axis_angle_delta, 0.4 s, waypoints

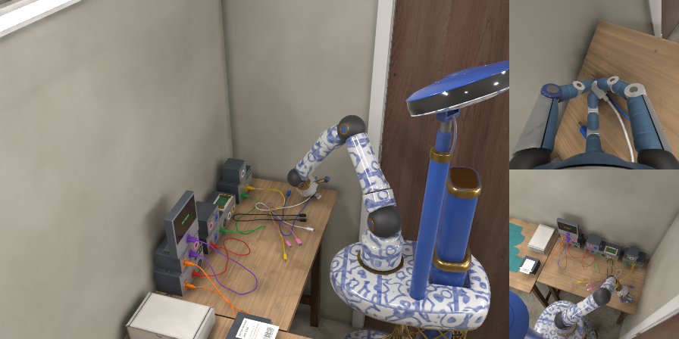R 347 -421 869, -19 -68 -70, 19 68 -71, 13, tips 0 -13 144, 14 6 145, -14 6 145. Base. Camera 140 1453 2189, 20 -82 -54, -98 -21 -4

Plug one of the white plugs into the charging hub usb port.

position: 0.0 0.0 -0.1; gripper: 0.0; thumb: 0.0 0.0 0.0; index: -0.5 -0.1 -0.2; middle: 0.5 0.0 -0.2
base: 0.0 0.0 0.0
